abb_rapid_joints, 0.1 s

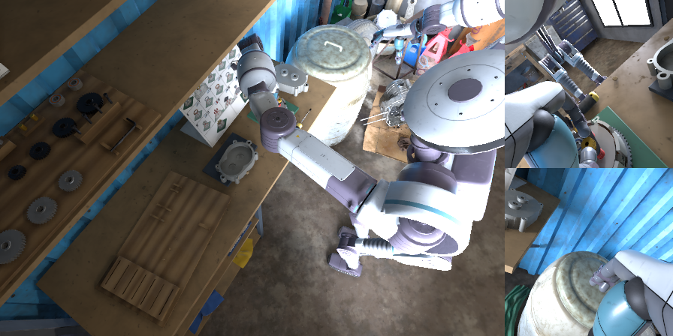R joints 62 140 -78 133 66 -11 48, 299 -654 151, 0 0 -100, 94 -35 0, 119, tips 21 -14 152, 30 130 154, 6 130 155. L joints 112 -14 -95 42 113 -115 -141, 695 -221 97, -1 0 -100, 93 -37 -1, 8, tips 25 -38 132, 28 -77 135, 9 -56 80. Torso joints 447. Base. Camera 324 556 1185, 23 -37 -90, -89 -44 -5
T_ROB_R: MoveAbsJ [62.2,139.7,-78.2,132.6,66.0,-11.0,47.9], vmax, fine, tool0;
T_ROB_R: g_MoveTo 119.0;
T_ROB_R: Set_thumb [21.3,-13.6,151.9];
T_ROB_R: Set_index [29.9,129.6,153.6];
T_ROB_R: Set_middle [5.8,130.3,154.5];
T_ROB_L: MoveAbsJ [112.3,-13.8,-95.2,42.5,113.2,-114.6,-141.1], vmax, fine, tool0;
T_ROB_L: g_MoveTo 7.6;
T_ROB_L: Set_thumb [25.5,-38.5,132.3];
T_ROB_L: Set_index [27.6,-77.3,135.2];
T_ROB_L: Set_middle [8.9,-55.8,80.0];
Set_torso [446.6];
Set_base [0.0,0.0,0.0];

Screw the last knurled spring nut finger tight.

T_ROB_R: Set_thumb [21.2,-13.5,151.9];
T_ROB_L: MoveAbsJ [112.2,-13.4,-94.7,42.6,113.7,-114.1,-139.2], vmax, fine, tool0;
T_ROB_L: g_MoveTo 8.9;
T_ROB_L: Set_thumb [24.5,-38.0,132.9];
T_ROB_L: Set_index [26.6,-79.1,135.2];
T_ROB_L: Set_middle [8.9,-54.8,85.5];
